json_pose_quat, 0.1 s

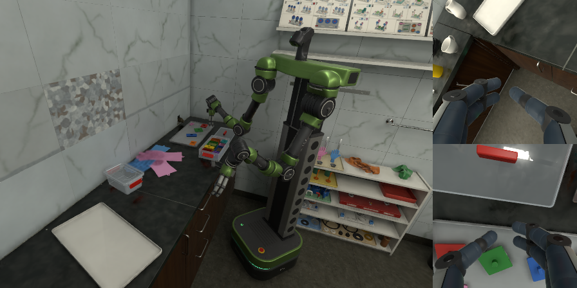R 208 -683 95, 1 4 -100, 52 85 4, 21, tips 0 -20 145, 12 19 147, -12 19 147. L 628 223 168, 61 28 -74, -26 -81 -52, 12, tips 0 15 145, 12 -14 147, -12 -14 146. Base. Camera 1040 962 866, -42 -78 -46, -89 45 6
{"right": {"position": [0.208, -0.683, 0.095], "rotation": [0.001, -0.272, -0.962, -0.020], "gripper": 0.021, "thumb": [0.000, -0.020, 0.145], "index": [0.012, 0.019, 0.147], "middle": [-0.012, 0.019, 0.147]}, "left": {"position": [0.628, 0.223, 0.168], "rotation": [0.220, -0.909, 0.212, -0.284], "gripper": 0.012, "thumb": [0.000, 0.015, 0.145], "index": [0.012, -0.014, 0.147], "middle": [-0.012, -0.014, 0.146]}, "base": [0.000, 0.000, 0.000]}

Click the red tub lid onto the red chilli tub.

{"right": {"position": [0.205, -0.764, 0.092], "rotation": [-0.002, -0.301, -0.953, -0.013], "middle": [-0.012, 0.018, 0.147]}, "left": {"position": [0.628, 0.223, 0.167], "thumb": [0.000, 0.016, 0.145]}}
